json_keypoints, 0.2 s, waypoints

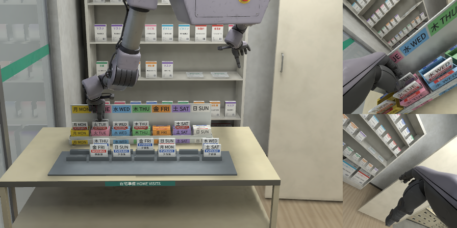R 768 -443 308, 25 -39 -89, 82 -40 41, 96, tips 15 -12 123, 26 105 124, 5 106 125, -16 106 122, -40 102 103. L 536 336 105, 8 0 -100, -97 24 -8, 0, tips 15 -39 124, 21 -54 125, 5 -54 125, -12 -43 56, -28 -40 51. Base. Camera -1300 515 700, 92 -26 -30, -27 -96 0
{"right": {"points": [737.6, -395.9, 414.0, 720.4, -419.3, 283.9, 815.4, -465.9, 331.4], "thumb": [15.0, -12.1, 123.1], "index": [25.9, 105.4, 124.4], "middle": [5.0, 106.3, 125.3], "ring": [-16.1, 106.2, 121.7], "little": [-39.7, 102.0, 103.2]}, "left": {"points": [525.8, 336.3, 225.0, 526.1, 338.6, 104.6, 545.8, 333.7, 106.2], "thumb": [14.6, -38.6, 124.1], "index": [21.0, -53.8, 125.5], "middle": [5.0, -54.0, 125.0], "ring": [-11.7, -42.5, 55.9], "little": [-27.8, -40.3, 50.8]}, "base": [0.0, 0.0, 0.000]}

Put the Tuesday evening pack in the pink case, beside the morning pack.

{"right": {"points": [737.6, -396.0, 414.0, 720.4, -419.4, 283.9, 815.4, -465.9, 331.5]}, "left": {"points": [526.7, 336.1, 223.9, 527.0, 338.3, 103.5, 546.7, 333.5, 105.2], "thumb": [14.6, -37.6, 124.1], "index": [21.0, -54.8, 125.5], "middle": [5.0, -55.0, 124.9], "ring": [-11.6, -42.6, 55.9], "little": [-27.4, -39.6, 51.4]}, "base": [0.0, -0.1, 0.000]}
